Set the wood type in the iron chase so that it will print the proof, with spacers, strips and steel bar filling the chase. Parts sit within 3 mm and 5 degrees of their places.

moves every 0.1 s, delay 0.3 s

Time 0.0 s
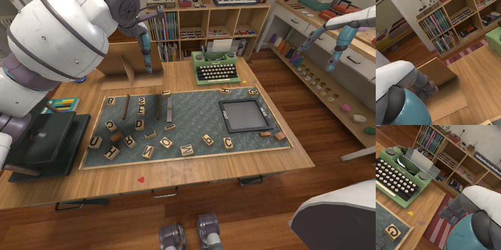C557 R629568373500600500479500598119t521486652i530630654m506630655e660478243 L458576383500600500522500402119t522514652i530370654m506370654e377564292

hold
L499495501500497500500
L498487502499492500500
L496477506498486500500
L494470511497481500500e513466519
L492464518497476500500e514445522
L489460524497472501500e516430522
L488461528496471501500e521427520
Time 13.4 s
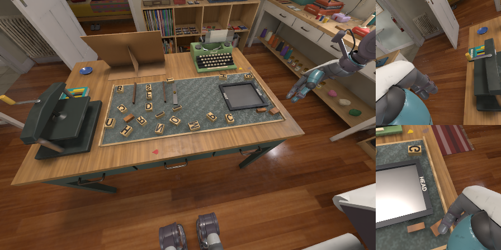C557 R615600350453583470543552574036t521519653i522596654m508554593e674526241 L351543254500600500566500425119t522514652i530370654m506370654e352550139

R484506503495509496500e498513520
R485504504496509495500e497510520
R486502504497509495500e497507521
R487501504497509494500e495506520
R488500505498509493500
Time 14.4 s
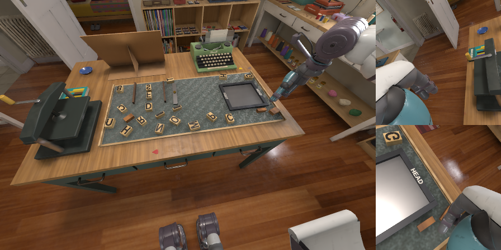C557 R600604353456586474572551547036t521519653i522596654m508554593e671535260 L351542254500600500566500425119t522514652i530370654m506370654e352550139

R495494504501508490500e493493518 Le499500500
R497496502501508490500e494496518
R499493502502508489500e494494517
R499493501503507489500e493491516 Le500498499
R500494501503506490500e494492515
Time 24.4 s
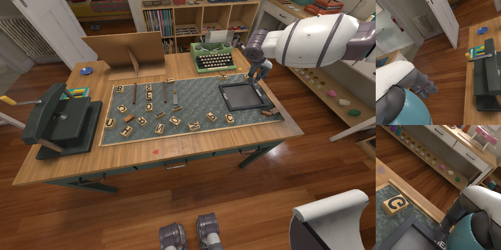C557 R600619397500600500591500542015t521534653i524583656m508554593e650528300 L351543254500600500566500425119t522514652i530370654m506370654e352551139

R519505445500471501500
R518506447500472501500
R516508453500475501500
R513511464500481501500t500501501e512520438
R509511477500487501500
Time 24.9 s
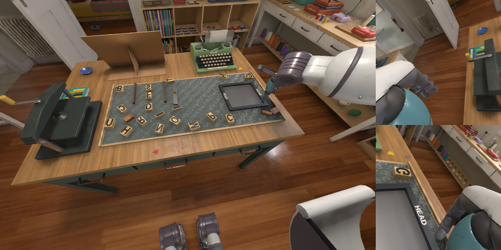C557 R609621368501600501557499582016t521533653i523584655m509554593e671538259 L351543254500600500566500425119t522514652i530370654m506370654e352551139

R504507490 L500500501500500500500
L500500501
R500501500499500500500
hold
hold
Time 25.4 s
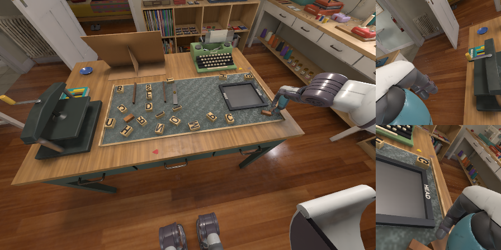C557 R613625355500600501535499594015t521533654i523584655m509554593e674543240 L351543254500600500566500425119t522514652i530370654m506370654e352551139

R496501502 L500500500
R491503504
R488507505
R489510505
R493513503
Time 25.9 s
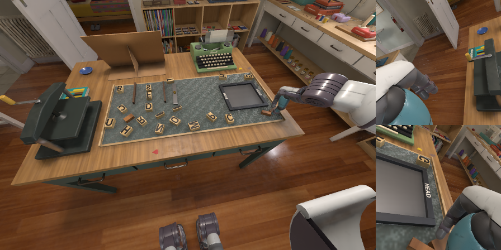C557 R612625355500600500535500594015t521534654i523584655m509554593e674543243 L351543254500600500566500425119t522514652i530370654m506370654e352551139

R497514501
R500514500
R500511500
R500507500
hold
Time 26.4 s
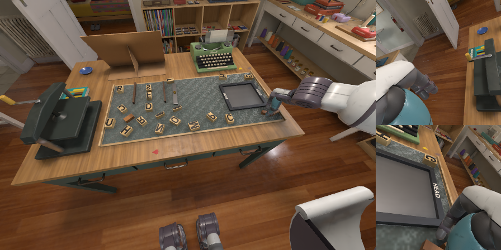C557 R609631357500600500535500594015t521534654i523584655m509554593e673541249 L351543254500600500566500425119t522514652i530370654m506370654e352551139

hold
hold
Rt500504500i501496500
Rt500506500i501495500
Ri501495500
Rt500505500i500495500
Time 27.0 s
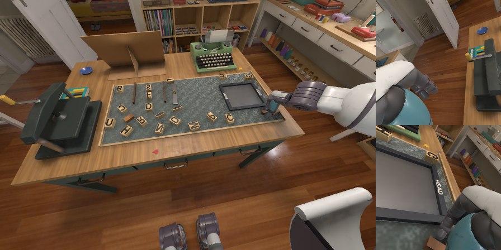C557 R609633357500600500535500594014t522534654i523583655m509554593e673541250 L351543254500600500566500425119t522514652i530370654m506370654e352551139

Rt500505500i500495500
Rt499505500i500495500
Rt500502499i500498499
Rt500506498i501493498m500500498
Rt501511496i502489496m500499496
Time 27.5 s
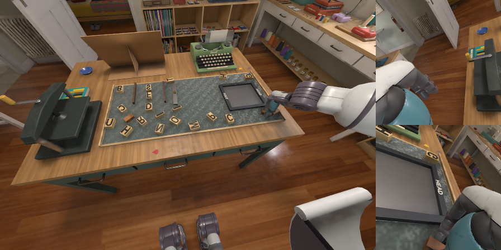C557 R609633357500600500535500594004t521541654i523576656m508554593e673541250 L351543254500600500566500425119t522514652i530370654m506370654e352551139

Rt501512496i502488496
R500498500t501512496i502488496m500500496
R500495500m500500496
R500488500t502512497m500500496
R500480500m500500496
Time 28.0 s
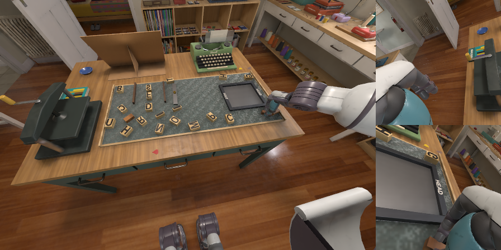C557 R609633357500600500535500594002t521542653i524575655m509554589e673541250 L351543254500600500566500425119t522514652i530370654m506370654e352551139

R499475505500498500500
R497475513500496500500m500500496
R493478524500493500500
R489483535500490500500m500500496
R486489545500487500500
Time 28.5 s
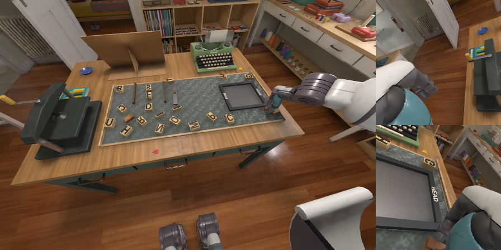C557 R608623359500600500532500595002t521542653i524575655m509554583e673541248 L351543254500600500566500425119t522514652i530370654m506370654e352551140

R485494553500486500500m500501498
R484497556500485500500
R483500557500484500500
R483502554501484501500e481489546
R485503550501486501500
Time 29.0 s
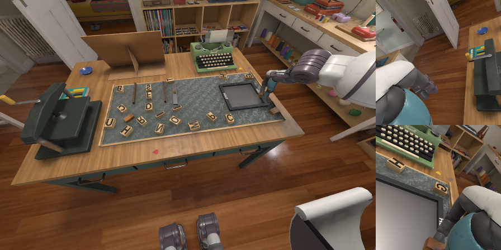C557 R602618382500600499511501599003t521542653i524575655m509555579e668536267 L351543254500600500566500425119t522514652i530370654m506370654e352551139

R488505541501489500500
R491509530501491500500
R495509519501494500500
R499505509
hold
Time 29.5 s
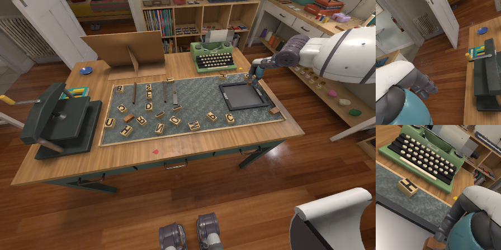C557 R594620404500600499488501599003t521542653i524575655m509555579e659531287 L351543254500600500566500425119t522514652i530370654m506370654e352551139

hold
hold
R500508502501503500500
R500515504501505500500
R500520503500504500500
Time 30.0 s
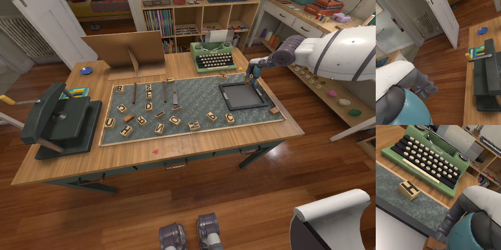C557 R594621407500600500486500599003t521542653i524575655m509555579e658532289 L351543254500600500566500425119t522514652i530370654m506370654e352551139

R500518501
R500516500e496501506
R500512500t503512497m500501500
R500508500
R500507499
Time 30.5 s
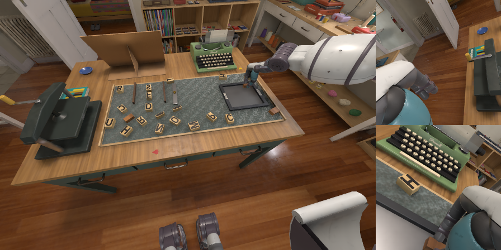C557 R594630408500600500491500600003t521542653i524575655m509555579e656534292 L351543254500600500566500425119t522514652i530370654m506370654e352551139

R500503500
hold
hold
Rt501506499i501494499
Rt500499500i500499500
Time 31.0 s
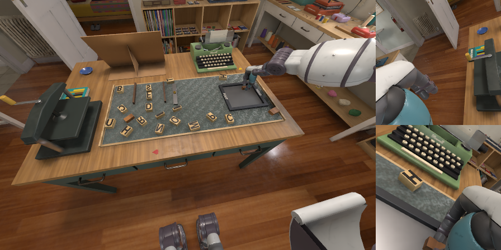C557 R594633408500600500491500600004t522542654i524576655m509556579e655534293 L351543254500600500566500425119t522514652i530370654m506370654e352551139

Ri500501500
hold
Rt500500499i500501500
Rt501499500i500501500
Rt500497500i499503500
hold
Rt500497500m500500502
Rt500499500i500499500m500498505
R500498500i500499500m500499509
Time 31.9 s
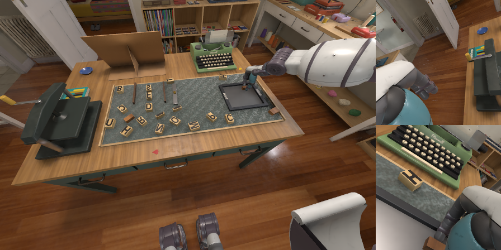C557 R594633408500600500491500600009t522538653i523579655m509556579e655534293 L351543254500600500566500425119t522514652i530370654m506370654e352551139

R500493500m500499505
R500488500m500500503
R500483500m500500503
R500485500
R500491500m500500503
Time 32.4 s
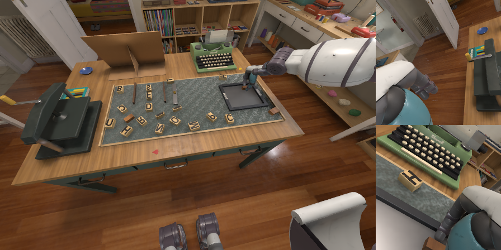C557 R594631408500600500491500600010t522537653i523579655m509554586e656534292 L351543254500600500566500425119t522514652i530370654m506370654e352551139

Rm500500503
hold
Rm500500503
R499499501500499500500t500499500i500501500
R495493505500494500500t500496500i500505500
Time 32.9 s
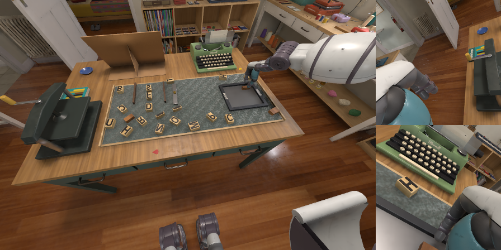C557 R594626408500600500491500600009t522537653i523579655m509554591e657533291 L351543254500600500566500425119t522514652i530370654m506370654e352551139

R490487510500487500500t500492500i499508500
R484486516500479500500t500490500i499510500e490491515
R481490519500474500500t500489500i498511500
R479494521500472500500t500489500i499511500
R479497521500473501500t500491500i499508500e483510522
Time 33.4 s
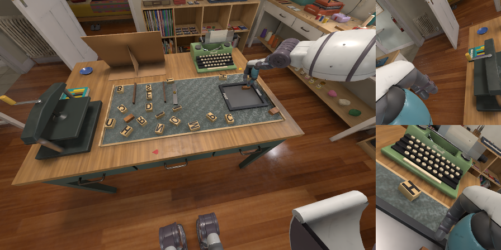C557 R591623411500600500479500598018t521531653i523585655m509554593e655531294 L351543254500600500566500425119t522514652i530370654m506370654e352551139

R479499521500473501500e481521524
R479500522500471500500e478530525
R477500525500468500500e470536530
R474501526500466500500e460540536
R474502526500466501500e452535539
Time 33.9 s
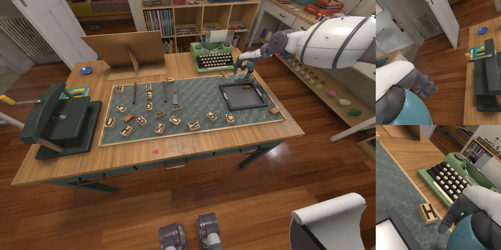C557 R581620421500600500436500577037t521518653i521597655m509554593e645537306 L351543254500600500566500425119t522514652i530370654m506370654e352551139

R475506525500467500500e443526542
R479508521500472500500
R483509516500479499500
R492508509500488499500
hold
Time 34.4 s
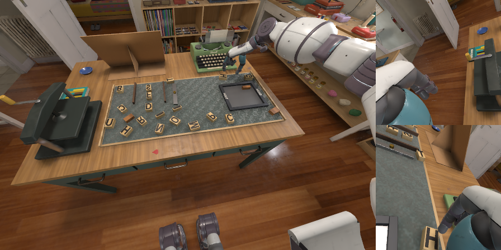C557 R568621434499600500404499529038t521518653i521598655m509554593e621552325 L351543254500600500566500425119t522514652i530370654m506370654e352551139

hold
hold
hold
R495506495500499499500
R491511491
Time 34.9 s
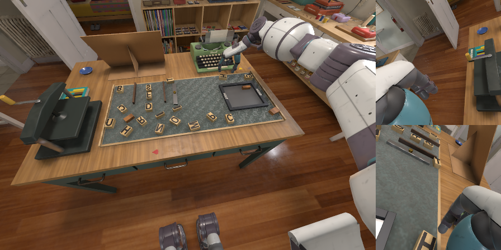C557 R565624437499600500401499514038t521518653i521598655m509554593e613554330 L351543254500600500566500425119t522514652i530370654m506370654e352551139

R493514492
R498513497
R501514499
R500512500
R500507501
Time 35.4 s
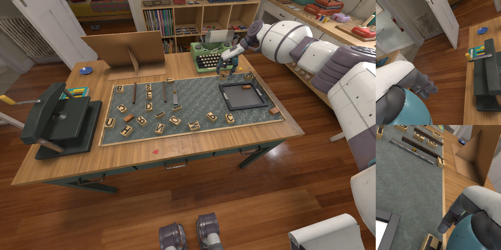C557 R563628434500600500401500513038t521518653i521598655m509554593e614556329 L351543254500600500566500425119t522514652i530370654m506370654e352551139

hold
hold
hold
Rt500505500i500496500
Rt500507500i500494500
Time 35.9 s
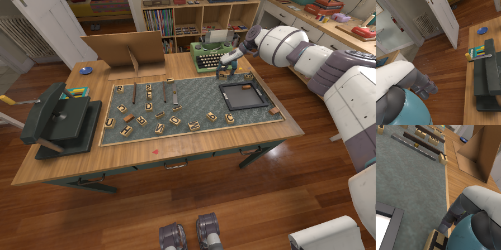C557 R563632434500600500401500513038t521518653i521598655m509554593e613558329 L351543254500600500566500425119t522514652i530370654m506370654e352551139

Ri501494500
Rt500505500i501493500
Rt500504500i501493500
Rt500502499i500496499m500500499
Rt501507498i501492498m500500497
Rt501512498i501489498m500499496
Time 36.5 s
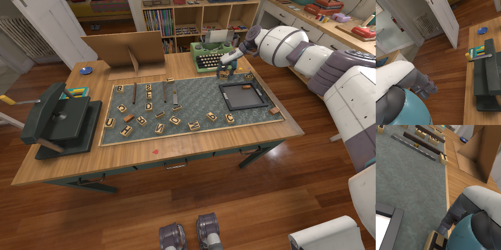C557 R563632434500600500401500513029t521524654i522591655m509554593e613558329 L351543254500600500566500425119t522514652i530370654m506370654e352551139

R500498500i501489498m500500496
R500495500t501513498i501488498m500500496
R500488500m500500496
R501480500m500500496e506487498
R505475496500499500500
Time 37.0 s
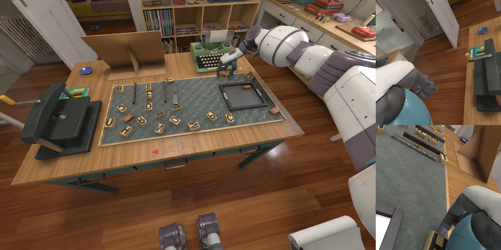C557 R563631434500600500401500513027t521525653i522590655m509554588e614558329 L351543254500600500566500425119t522514652i530370654m506370654e352551139

R511476488500497500500m500500496
R520482478500495500500
R531487470500493501500m500500496
R539492462500491501500e540494472
R545497455499489500500e541494469
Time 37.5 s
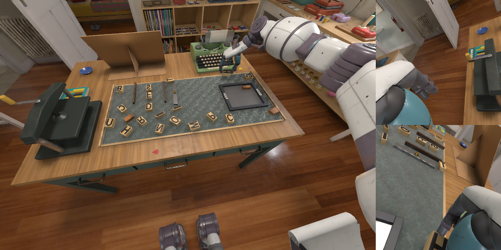C557 R567621430501600500400501510027t521525653i522590655m509554582e622552325 L351543254500600500566500425119t522514652i530370654m506370654e352551139

R545500453499488500500m500502499e539495467
R543503456499489500500e534497468
R535506464499491501500e526498474
R527511473498493501500
R517511483498496500500
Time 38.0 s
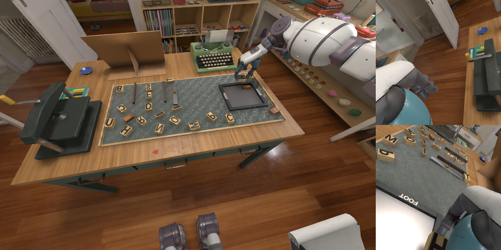C557 R588619409501600502400501492028t521525653i522590655m509556579e641549309 L351543254500600500566500425119t522514652i530370654m506370654e352551139

R507506493
hold
hold
hold
R502503499
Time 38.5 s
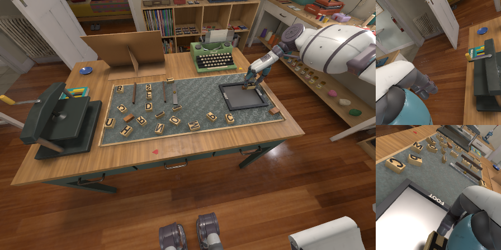C557 R595622401500600500401500486028t521525653i522590655m509556579e647550303 L351543254500600500566500425119t522514652i530370654m506370654e352551139

R503508499
R502513499
R500516500
R500516501
R500513502
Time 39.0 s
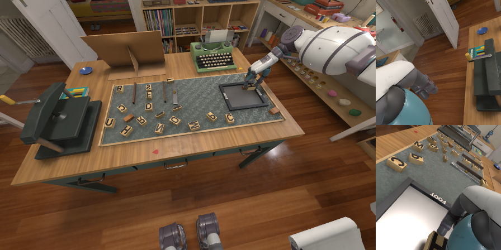C557 R596625400500600500401500486028t521525653i522590655m509556579e646551303 L351543254500600500566500425119t522514652i530370654m506370654e352551139

R499508505
R498503508
R498501510
R498500512
R498500511
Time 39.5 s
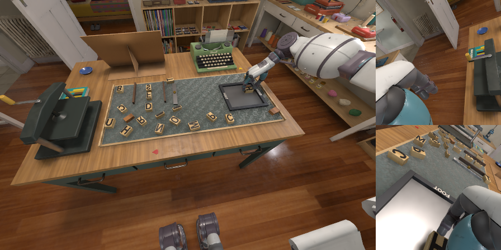C557 R596631402500600500401500486028t521525653i522590655m509556579e644553305 L351543254500600500566500425119t522514652i530370654m506370654e352551139

R498500510e492498508
R500501507
R500501504
hold
R500500501
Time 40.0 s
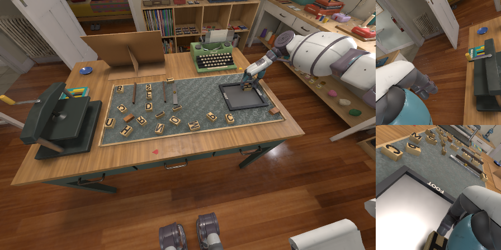C557 R595631407500600500401500486028t521525653i522590655m509556579e640554309 L351543254500600500566500425119t522514652i530370654m506370654e352551139

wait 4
Rt501506499i501494499
Rt500499500i500499500
Ri500501500
hold
Rt500499500i500501500
Ri500501500
Rt500497500i499503500
hold
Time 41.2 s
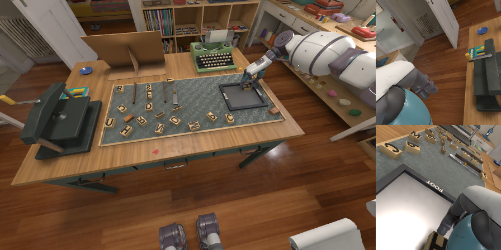C557 R595631408500600500401500486032t521522653i522592655m509556579e639554310 L351543254500600500566500425119t522514652i530370654m506370654e352551139

Rt500499500i500503500m500499503
Ri500501500m500498508
R500498500m500498509
R500494500m500500509
R500488500
R500483500m500501504
R497481495500504500500
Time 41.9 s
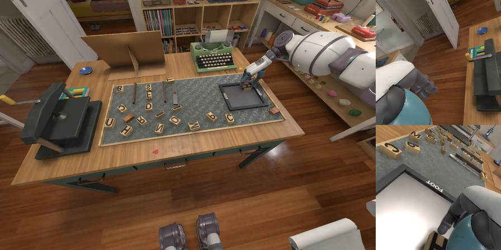C557 R595631408500600500401500486033t521521653i521595655m509554587e640554310 L351543254500600500566500425119t522514652i530370654m506370654e352551139

R492483487500510500500
R487487475500517500500
R481491463500525500500
R477494456500530501500e541482447
R474496453501532501500
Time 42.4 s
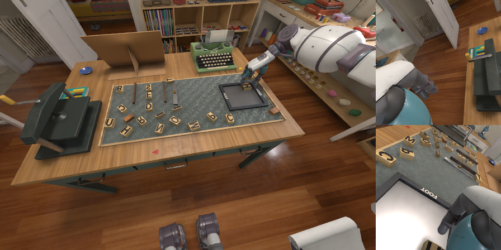C557 R593623404501600500400501495034t521521653i521595655m509555592e647550302 L351543254500600500566500425119t522514652i530370654m506370654e352551139

R474497454501532502500
R476499457500529502500
R479501461500526502500
R479501464500524501500
R480501465500524501500
